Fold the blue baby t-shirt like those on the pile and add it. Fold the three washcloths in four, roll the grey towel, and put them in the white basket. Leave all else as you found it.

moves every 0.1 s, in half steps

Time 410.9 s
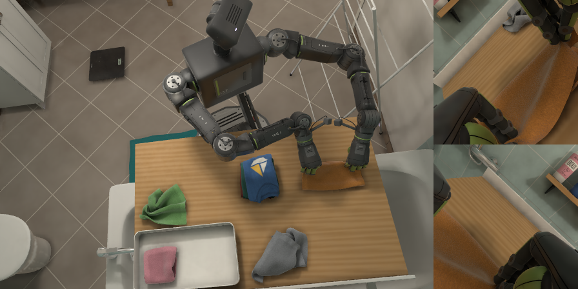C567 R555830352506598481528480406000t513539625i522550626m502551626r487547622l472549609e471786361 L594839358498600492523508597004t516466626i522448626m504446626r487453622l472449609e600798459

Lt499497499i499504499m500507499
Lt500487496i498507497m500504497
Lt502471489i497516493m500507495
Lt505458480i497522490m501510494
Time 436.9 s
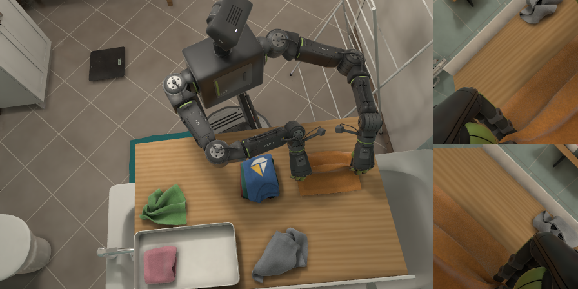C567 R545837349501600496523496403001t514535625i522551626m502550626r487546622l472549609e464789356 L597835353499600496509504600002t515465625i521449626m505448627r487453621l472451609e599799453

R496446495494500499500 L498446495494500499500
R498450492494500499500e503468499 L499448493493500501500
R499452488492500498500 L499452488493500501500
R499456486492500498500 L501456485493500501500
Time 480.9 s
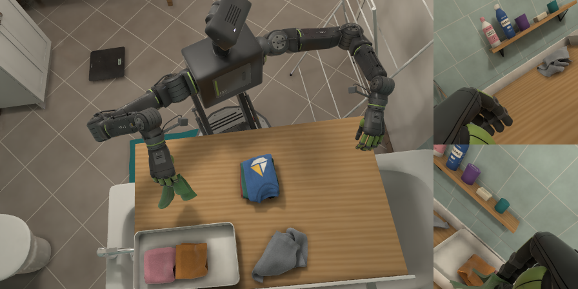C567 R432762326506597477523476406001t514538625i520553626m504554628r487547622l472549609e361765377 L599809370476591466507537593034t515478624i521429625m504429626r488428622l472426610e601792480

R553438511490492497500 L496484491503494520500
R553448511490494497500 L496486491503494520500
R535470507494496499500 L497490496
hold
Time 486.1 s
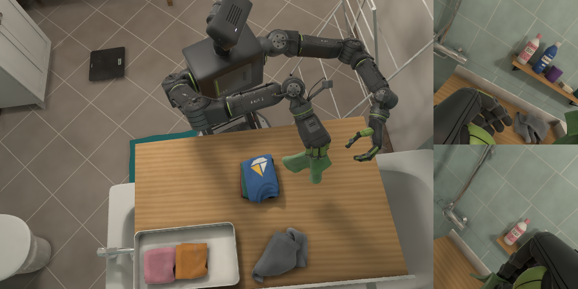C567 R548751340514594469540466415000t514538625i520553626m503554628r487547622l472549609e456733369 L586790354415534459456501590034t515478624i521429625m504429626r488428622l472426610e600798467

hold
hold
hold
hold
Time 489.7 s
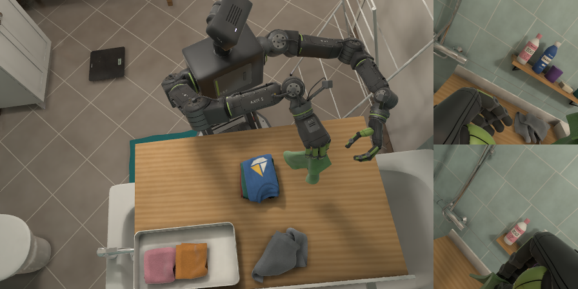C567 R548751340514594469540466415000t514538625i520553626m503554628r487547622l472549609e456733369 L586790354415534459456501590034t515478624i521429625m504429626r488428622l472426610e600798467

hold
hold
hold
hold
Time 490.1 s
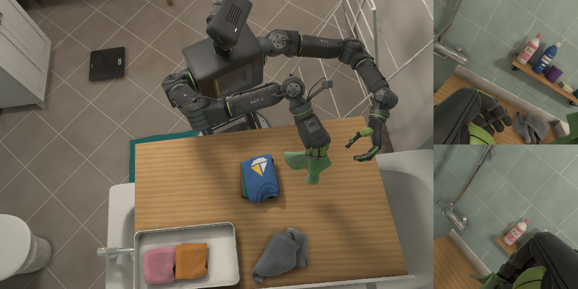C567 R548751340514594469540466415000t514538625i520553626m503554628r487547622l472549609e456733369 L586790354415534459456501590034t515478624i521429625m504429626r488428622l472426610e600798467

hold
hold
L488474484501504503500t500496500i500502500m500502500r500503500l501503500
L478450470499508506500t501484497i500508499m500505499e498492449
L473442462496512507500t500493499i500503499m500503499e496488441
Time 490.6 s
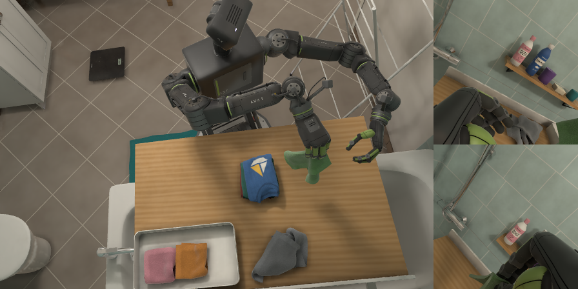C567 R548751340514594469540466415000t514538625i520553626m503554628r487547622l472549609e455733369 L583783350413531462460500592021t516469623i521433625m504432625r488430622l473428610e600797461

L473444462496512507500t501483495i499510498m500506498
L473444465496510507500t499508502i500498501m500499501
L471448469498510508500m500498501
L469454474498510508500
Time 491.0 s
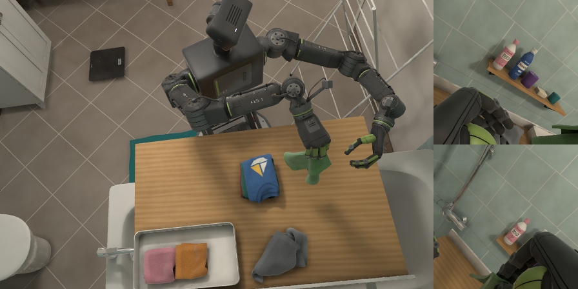C567 R548751340514594469540466415000t514538625i520553626m503554628r487547622l472549609e456733369 L578772342408525470469500595025t515472624i521433625m504432625r488431622l473429610e598794448

L465462477497508505500
L463468480498506504500i500499500
L462470482498506504500
L463474485498508504500
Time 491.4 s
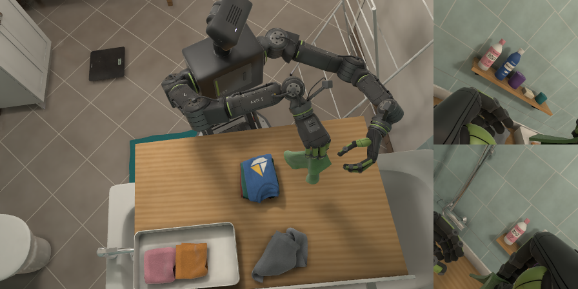C567 R548751340514594469540466415000t514538625i520553626m503554628r487547622l472549609e456733369 L570765338406522475474500597028t514475625i521432625m504431625r488431622l473429610e596792440

L462478486498508504500
L465482488
L470488493
L472492496500500500500
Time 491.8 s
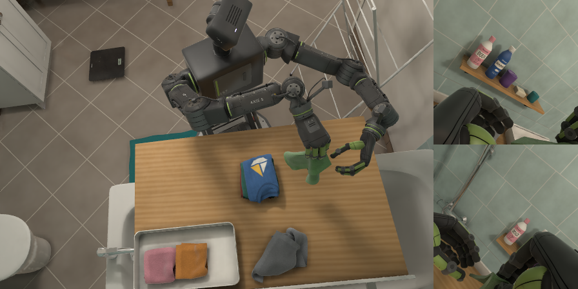C567 R548751340514594469540466415000t514538625i520553626m503554628r487547622l472549609e456733369 L563762336405520477477500597028t514475625i521432625m504431625r488431622l473429610e594791436

L474494497
L474496497e501492498
L472496496e500496500
L474496497
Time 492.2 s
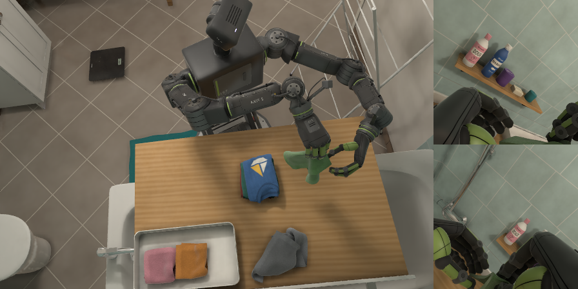C567 R548751340514594469540466415000t514538625i520553626m503554628r487547622l472549609e456733369 L558762334405520477477500597028t514475625i521432625m504431625r488431622l473429610e594790436

L474498497
L483498498
hold
hold
hold
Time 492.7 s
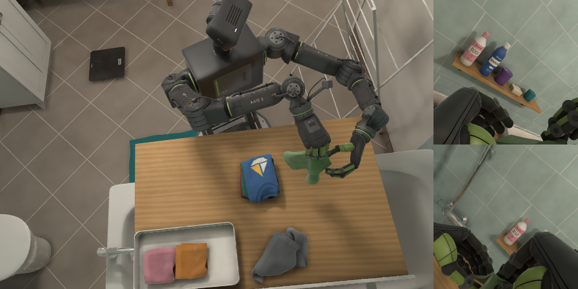C567 R548751340514594469540466415000t514538625i520553626m503554628r487547622l472549609e456733369 L556762334405520477477500597028t514475625i521432625m504431625r488431622l473429610e594790435

hold
L496496503
L495496502
hold
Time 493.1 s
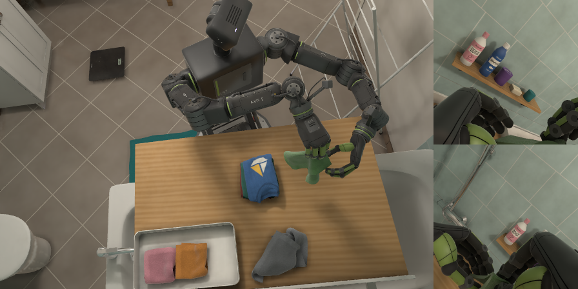C567 R548751340514594469540466415000t514538625i520553626m503554628r487547622l472549609e456733369 L556762334405520477477500597028t514475625i521432625m504431625r488431622l473429610e594790435

hold
hold
Lt501494500i500505500m500505500r500505500l500504500
hold
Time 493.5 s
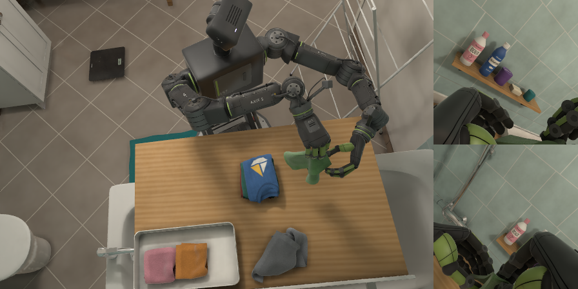C567 R548751340514594469540466415000t514538625i520553626m503554628r487547622l472549609e456733369 L556762334405520477477500597023t515472625i521434626m504434625r488433622l473431610e594790435

Lt500494500i500505500m500505500r500506500l500505500
Lt500495500i500506500m500505500r500506500l500506500
Lt500495500i500505500m500505500r500505500l500506500
Lt500495500i500506500m500505500r500506500l500506499
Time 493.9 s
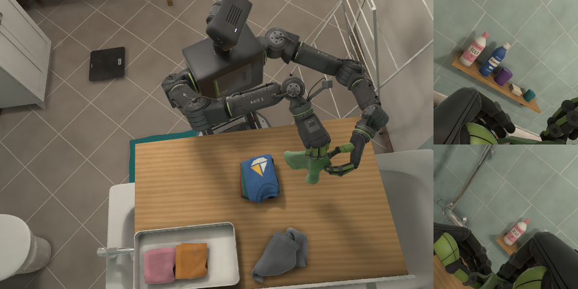C567 R548751340514594469540466415000t514538625i520553626m503554628r487547622l472549609e456733369 L556762334405520477477500597010t515466625i521441626m504440626r488440622l473438610e594790435

Lt500495500i500506500m500506500r500506500l500506499
Lt500494500i500506500m500506500r500506500l500506500
Lt500494500i500506500m500506500r500506500
Lt500494499i500507499m500506499r500506500l500505500
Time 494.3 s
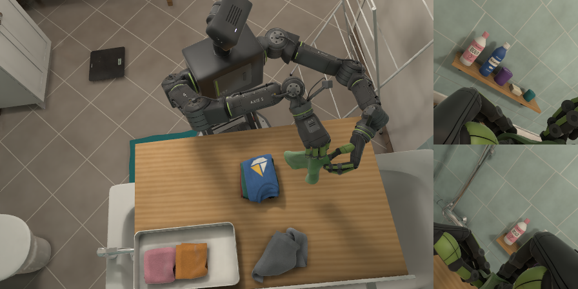C567 R548751340514594469540466415000t514538625i520553626m503554628r487547622l472549609e456733369 L556762334405520477477500597001t515462626i521446627m504447626r487448622l472444609e594790435

Lt500492499i500508498m500506500r500506500l500506500
Lt500494499i499506498m500504500l500506500
Lt501481493i498512495m501504497
Lt504465484i497520491m501509494
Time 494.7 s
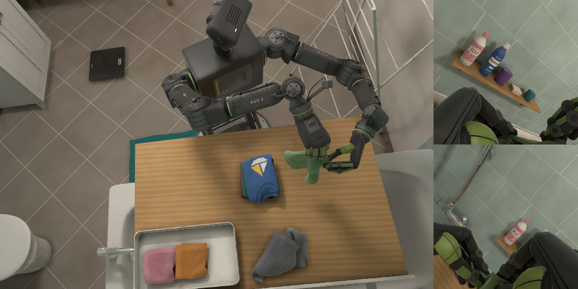C567 R548751340514594469540466415000t514538625i520553626m503554628r487547622l472549609e456733369 L556762334405520477477500597000t514462626i521448626m504450626r487453622l472451609e594790435

Lt506455476i497526488m501512493
Lm501511494
hold
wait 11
R496488503t505538480i499480490m501486492r500502500l500502500 L499490502
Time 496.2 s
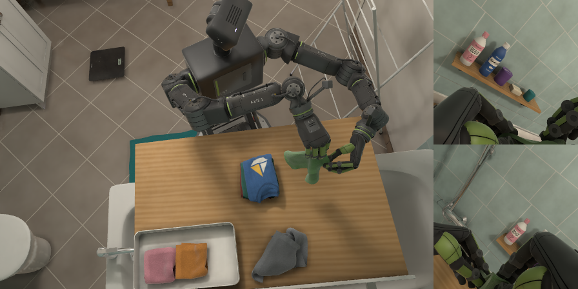C567 R548751340514594469540466415000t514538625i520553626m503554628r487547622l472549609e456733369 L556762334405520477477500597000t514460626i522448626m504450625r487453622l472451609e594790435

R496478503t503518492i500495497m500500497r499511501l499507501 L499482502
R496472503t501492499i501512499m501513498r500521501l499519501 L502478501
R496474503t500482500i500516500m502516498r499521500l500522500 L502480501
R496474503t500479500i500518499m502516498r501514499l501513499 L502482501
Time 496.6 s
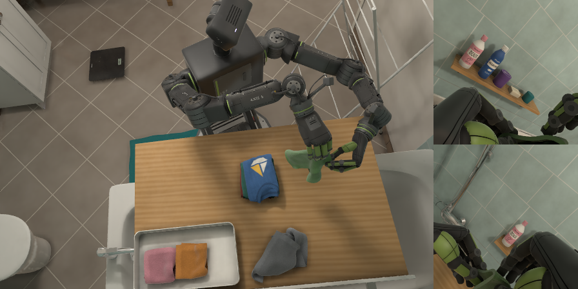C567 R548746340514594469540466415016t515533624i521563626m503565626r487566622l471566610e457732371 L557758334405520477477500597000t514460625i522448626m504450625r487453622l472451609e594788434

R497476501i500511499m501509499r501507499l501507499 L499480502
R496476500t500495500i500503500m501503500l501504499 L501478503
R495476502t500501500i500499500 L502478501
R496476503t500502500m500499500 L502478501
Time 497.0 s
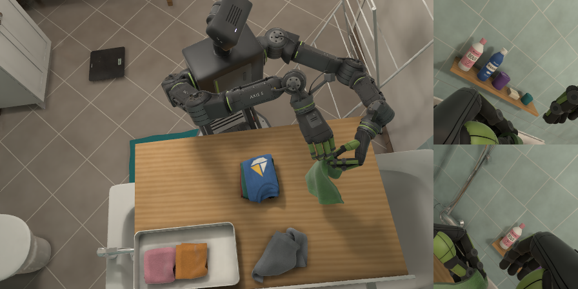C567 R548741339514594469540466415038t515520624i521573626m504573625r488573621l473574609e458730373 L558754334405520477477500597000t514460625i522448626m504450625r487453622l472451609e593786433

R496476503l500501500 L499480502
L499486502
R497494501
hold
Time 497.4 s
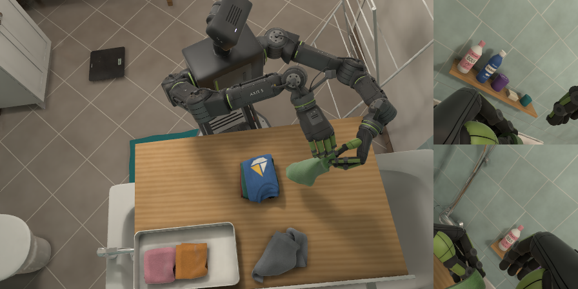C567 R548738340514594469540466415036t515521624i521572625m504572625r488573621l473575609e459730374 L558752334405520477477500597000t514460625i522448626m504450625r487453622l472451609e593785432

hold
hold
R495498502
hold
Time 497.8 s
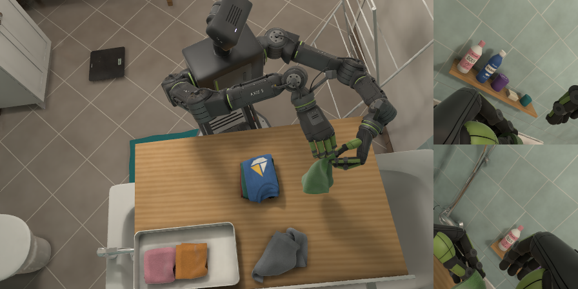C567 R548738340514594469540466415036t515521624i521572625m504572625r488573621l473575609e459730374 L558752334405520477477500597000t514460625i522448626m504450625r487453622l472451609e593785432

hold
hold
hold
hold
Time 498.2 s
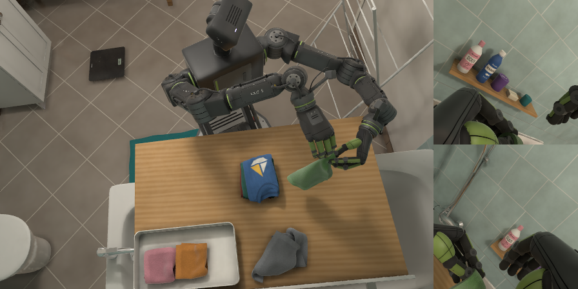C567 R548738340514594469540466415036t515521624i521572625m504572625r488573621l473575609e458730374 L558752334405520477477500597000t514460625i522448626m504450625r487453622l472451609e593785432

R477490501500502496500 L509492505498500492500
R458482502501502494500 L520488509495500484500
R451484503502502492500 L522486510495500479500
R454492505503502490500 L519486510495500479500
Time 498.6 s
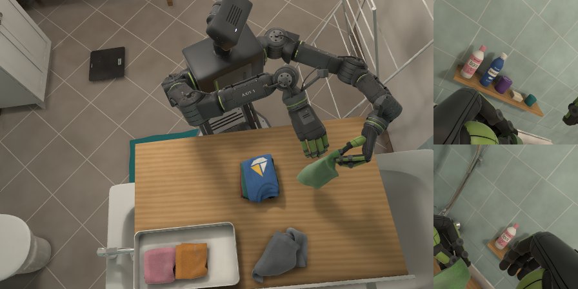C567 R541736340518594470537465414036t515521624i521572625m504572625r488573621l473575609e451728371 L562750335407529476477505597000t514460625i522448626m504450625r487453622l472451609e593782433

R460502503506504485500e454498480 L519486510494500478500
R465512502508504481500 L518486509493500476500
R468520501509504480500 L515484510493500476500
R468526501510506478500 L510484510493500476500
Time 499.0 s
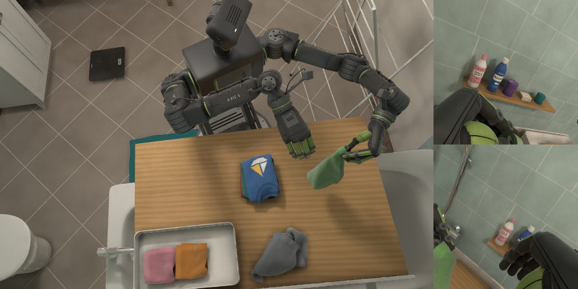C567 R535738340527592473531465412036t515521624i521572625m504572625r488573621l473575609e440730366 L567749337413541475478513597000t514460625i522448626m504450625r487453622l472451609e593778433

R470530500510506478500 L509486509494500474500
R472532501510506478500 L510486507494498474500
R472534501510506478500 L510484510491498475500
R472534501508504477500 L509486512491500475500
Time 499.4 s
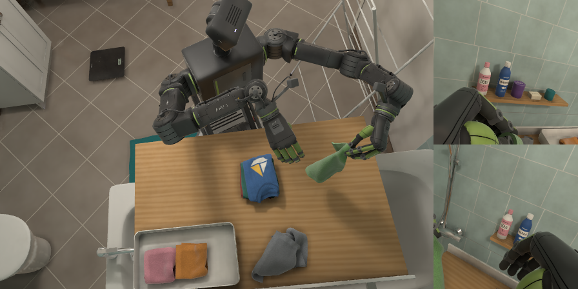C567 R529746340544587478520467408036t515521624i521572625m504572625r488573621l473575609e430735359 L570746339424558471481523595000t514460625i522448626m504450625r487453622l472451609e593773434

R475534500507504479500 L508486511493500476500e501478510
R478536502509506480500 L507486508493500476500
R481538501510506478500 L504486509493500476500
R484542500509506475500e471532482 L504488509494500477500
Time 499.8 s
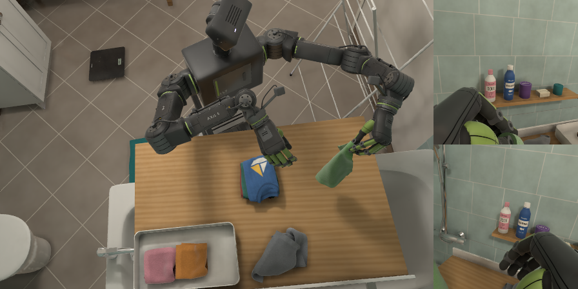C567 R525754340557580481510470405036t515521624i521572625m504572625r488573621l473575609e423743354 L573744341436569467486532594000t514459625i522448626m504450626r487453622l472451609e594769435

R488544501509506475500 L501490510494500477500
R490544501509506475500 L501488510493500476500
R492546502512506474500 L501488510493500476500
R492546502512506474500 L500488509494500478500
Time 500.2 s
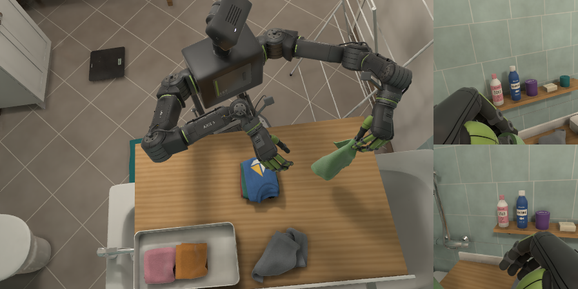C567 R524764341571569484501477403036t515521624i521572625m504572625r488573621l473575609e418751350 L575743342449578464493538592000t514459625i522448626m504450626r487453622l472451609e594766437

R492546502509508475500 L500490509494500478500
R494546503509508475500e492538489 L497490510494500477500
R498544504509506475500 L497490510494500477500
R503544504509506475500 L497490510494500478500
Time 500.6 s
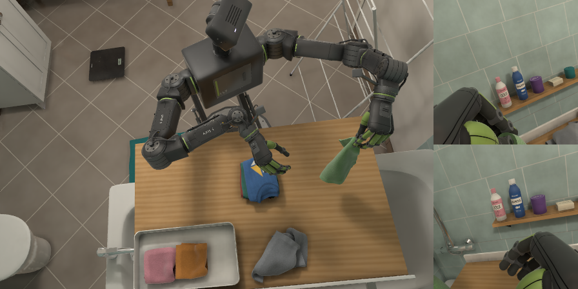C567 R524773341581557484492483402036t515521624i521572625m504572625r488573621l473575609e416760347 L576742344461583461499542591000t514459625i522448626m504450626r487453622l472451609e594764438

R510546503509506475500 L498494508493500480500
R516544504508504477500 L499496506494500481500
R520542504509504480500 L497496505495500484500
R523542503509506480500e533574493 L494494506495500484500
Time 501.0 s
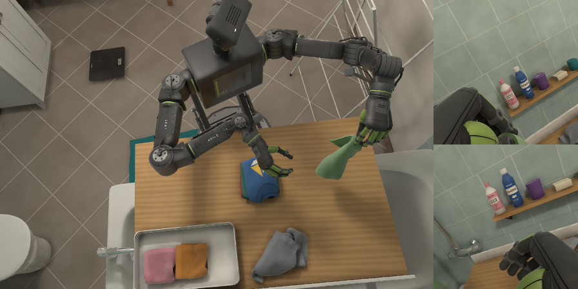C567 R528784342590541484486493401036t515521624i521572625m504572625r488573621l473575609e419772345 L576741345475587456506546588000t514459625i522448626m504450626r487453622l472451609e595764440

R525542504507506479500e534588496 L493496508495500484500e501498503
R523540503506506480500e529582502 L494496506494500486500e502498508
R512522502504504488500e517550502 L495496504498500492500
hold
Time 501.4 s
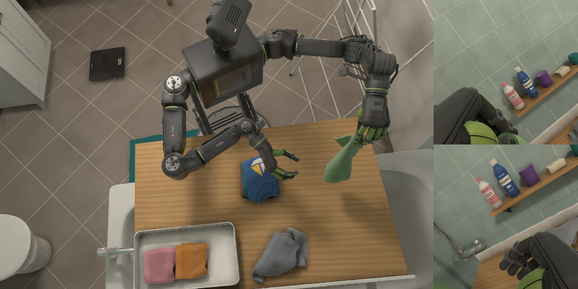C567 R533791342594530482481500402036t515521624i521572625m504572625r488573621l473575609e425788345 L576740346484587454510548587000t514459625i522447626m504450626r487453622l472451609e595763441

R497498501
R497498501
hold
hold
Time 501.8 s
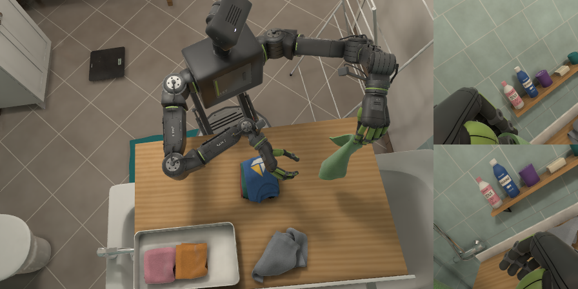C567 R533791342594530482481500402036t515521624i521572625m504572625r488573621l473575609e425788345 L576741346484587454510548587000t514459625i522447626m504450626r487453622l472451609e595763441

hold
hold
hold
hold
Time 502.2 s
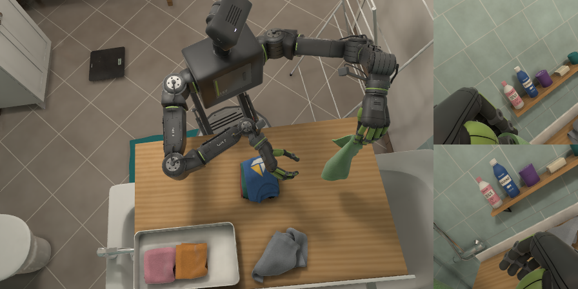C567 R533791342594530482481500402036t515521624i521572625m504572625r488573621l473575609e425788345 L576741346484587454510548587000t514459625i522447626m504450626r487453622l472451609e595763441

hold
hold
hold
hold
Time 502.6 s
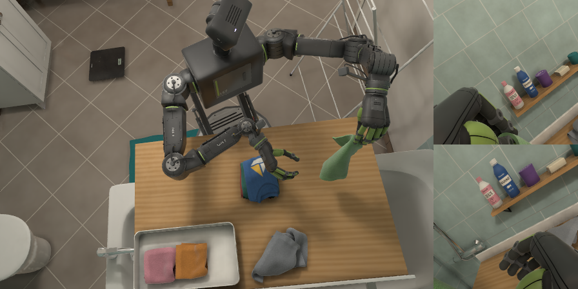C567 R533791342594530482481500402036t515521624i521572625m504572625r488573621l473575609e425788345 L576741346484587454510548587000t514459625i522447626m504450626r487453622l472451609e595763441

hold
hold
hold
hold
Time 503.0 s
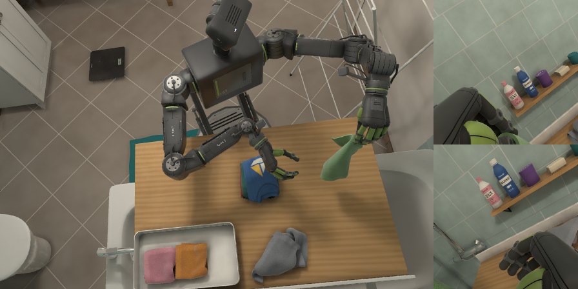C567 R533791342594530482481500402036t515521624i521572625m504572625r488573621l473575609e425788345 L576741346484587454510548587000t514459625i522447626m504450626r487453622l472451609e595763441

hold
hold
hold
hold
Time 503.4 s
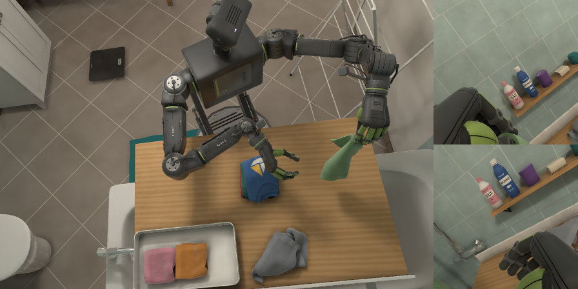C567 R533791342594530482481500402036t515521624i521572625m504572625r488573621l473575609e425788345 L576741346484587454510548587000t514459625i522447626m504450626r487453622l472451609e595763441

hold
hold
hold
hold
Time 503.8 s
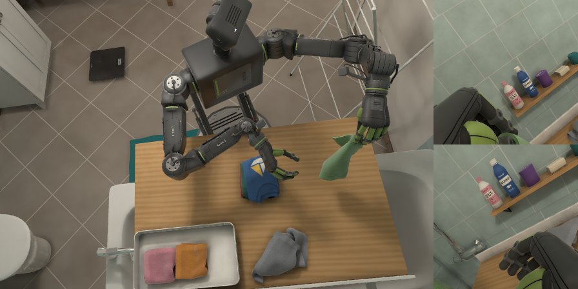C567 R533791342594530482481500402036t515521624i521572625m504572625r488573621l473575609e425788345 L576741346484587454510548587000t514459625i522447626m504450626r487453622l472451609e595763441

hold
hold
hold
hold
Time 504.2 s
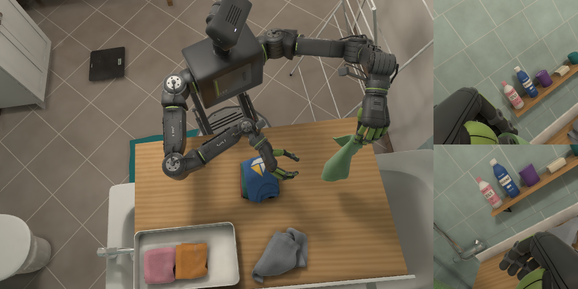C567 R533791342594530482481500402036t515521624i521572625m504572625r488573621l473575609e425788345 L576741346484587454510548587000t514459625i522447626m504450626r487453622l472451609e595763441

hold
hold
hold
R498498504t500501500i500499500m500499500r500499500l500499500 L497498501499498497500
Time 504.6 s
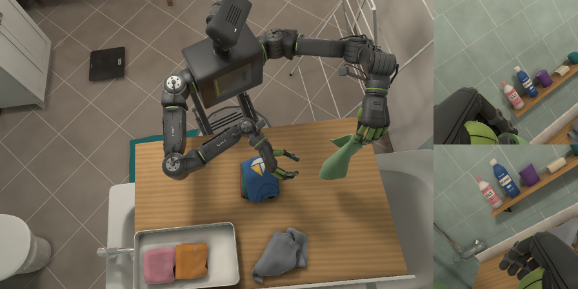C567 R533791342594530482481500402036t515521624i521572625m504572625r488573621l473575609e425788345 L576741346484587454510548587000t514459625i522447626m504450626r487453622l472451609e595763441

R505496516t500504500i500498500r500498500l500498500e517516502 L497498496499494497500
R513494530501502498500t501514498i500493499m500497500e536532506 L499498493500490500500
R518494535501504498500t500505499i500497500m500499500e547538510 L500496491500488500500
R519494533498504499500t500497500i500501500e548536512 L500496491500486500500
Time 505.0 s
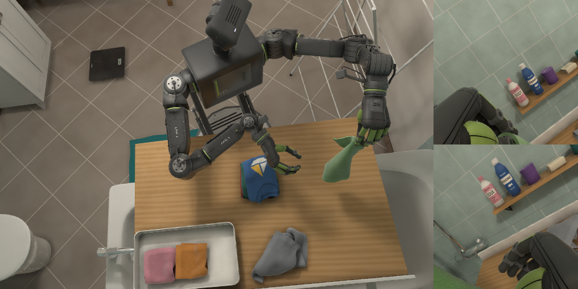C567 R536791346594530481480500402025t516529623i521568625m504570625r488571621l473573609e432793346 L577741344487587453506548588000t514459625i522447626m504450626r487453622l472451609e595762441

R518496535498504499500e550532513 L500498491500486500500
R516494534500504500500e549530515 L500496491498488499500
R518494530 L499496490498488499500
R522494528500504500500 L498496492500488500500
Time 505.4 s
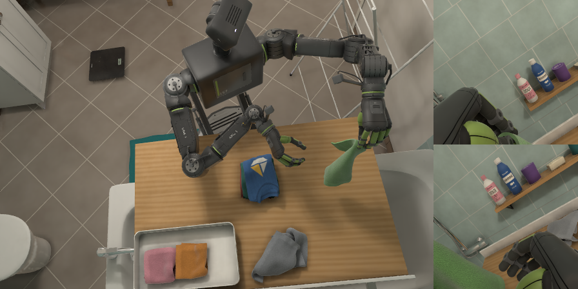C567 R541790354593530479478500403032t515524624i521570625m504571625r488571621l473573609e442799349 L578740342492587451496548587000t514459625i522447626m504450626r487453622l472451609e594761440

R525496520 L499498493500488500500
R528496515500504500500 L499498493500490500500
R531498510500504500500 L499498493500490500500
R532498508500504500500 L498498495500492500500
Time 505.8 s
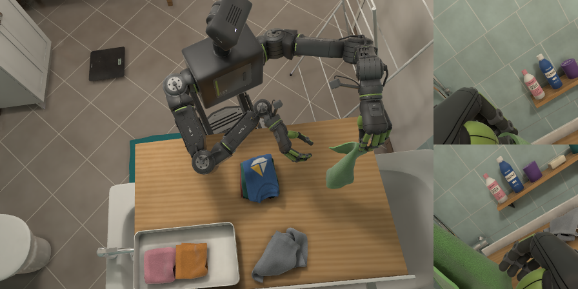C567 R548789357592530476474500403032t515523624i521570625m504571625r488571621l473573609e452799352 L579741340496587451489548587000t514459625i522447626m504450626r487453622l472451609e594760439

R533498506500504500500e535490512 L498496495499492497500
R530498507501504498500 L498496495499492497500
R516498504 L496496498500494500500
hold
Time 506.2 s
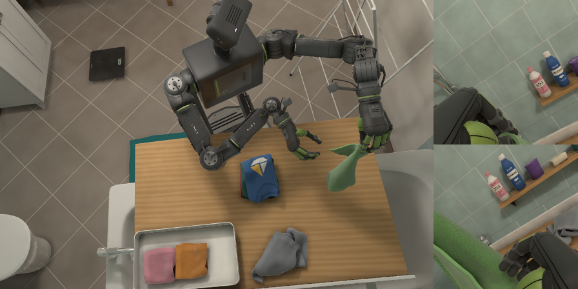C567 R554790358592530473472500404032t515523624i521570625m504571625r488571621l473573609e458798355 L579741339499587451484548586000t514459625i522447626m504450626r487453622l472451609e593759438

R497496501498500499500
hold
hold
hold
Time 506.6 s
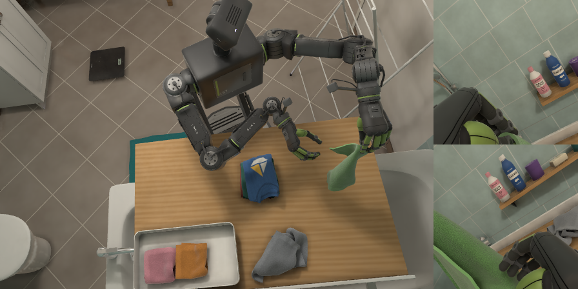C567 R554789358592529473472500404032t515523624i521570625m504571625r488571621l473573609e458798355 L579741339499587451484548586000t514459625i522447626m504450626r487453622l472451609e593759438

hold
hold
hold
hold
